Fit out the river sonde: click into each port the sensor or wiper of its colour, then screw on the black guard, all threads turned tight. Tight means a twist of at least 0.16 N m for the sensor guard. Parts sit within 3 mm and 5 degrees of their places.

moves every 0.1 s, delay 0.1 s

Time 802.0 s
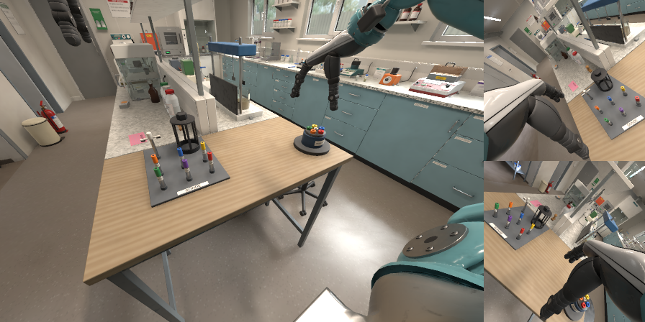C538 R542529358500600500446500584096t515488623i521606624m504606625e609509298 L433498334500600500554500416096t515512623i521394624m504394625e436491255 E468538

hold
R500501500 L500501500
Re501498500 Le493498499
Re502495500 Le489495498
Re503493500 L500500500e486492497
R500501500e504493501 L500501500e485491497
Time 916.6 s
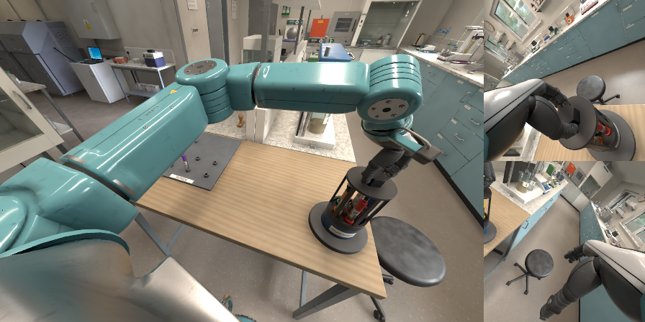C542 R636548249500600500555500583096t515488623i521606624m504606625e610518160 L575566318500600500406499466033t515478624i524430625m507431625e482524332 E534542

L499500500500508500500t503468489m499518493e496500502
L500500500500513500500
L500500499500515500500
L500500499500516500500t500468489i498517495
L500500499500516500500
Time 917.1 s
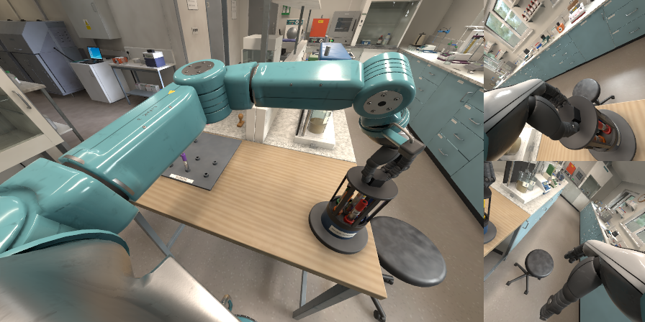C542 R636547249500600500555500583096t515488623i521606624m504606625e610517160 L575566318500600500402500481031t518478624i524431625m506432625e481525333 E534542

L499500499500515500500
L499500499499511500500t498468489m499516494
L499500499499508500500
L499500498500506500500
L499500499500506500500t496468489
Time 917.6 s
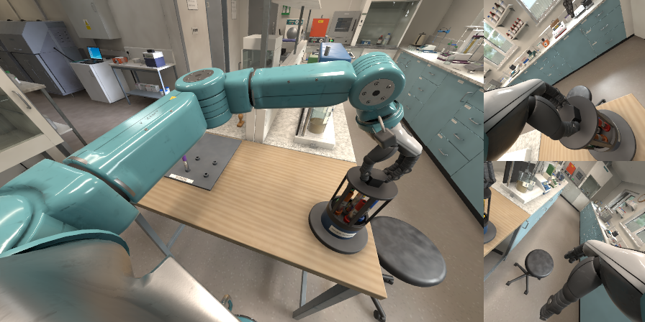C542 R636547249500600500555500583096t515488623i521606624m504606625e610517160 L575566318500600500400500503031t519478624i523430625m506433625e481529334 E534542

L499500499500506500500
L499500499500506500500
L499500499500506500500t495468489
L499500499500506500500
L499500499500506500500
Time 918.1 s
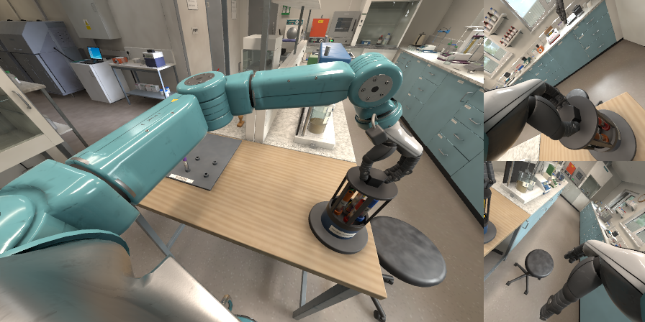C542 R636547249500600500555500583096t515488623i521606624m504606625e610517160 L575566318500600500401500512031t519478624i523430625m506433625e481530334 E534542

L499500499500506500500t494469489
L499500499500506500500
L500500500500499500500
hold
Lt492468489
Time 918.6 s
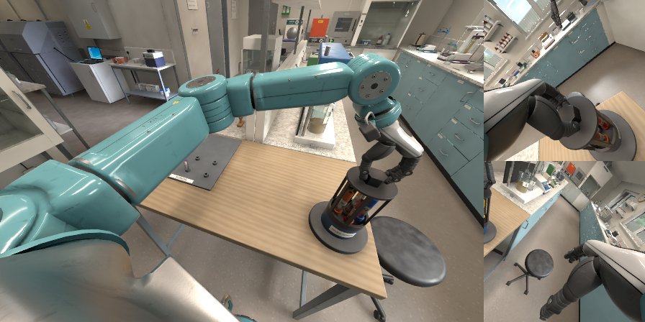C542 R636547249500600500555500583096t515488623i521606624m504606625e610517160 L575566318500600500401500516031t519478624i523430625m505433625e481531334 E534542

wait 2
L499499500t495476493i500513497m500512496
Lt497492498i500504499m500504499
L500498500t500501500i500499500m500499500
L500495500t500501500
L499486500t499502500i500499500m500499500
L499477499500500500500t500502500i500498500m500498500
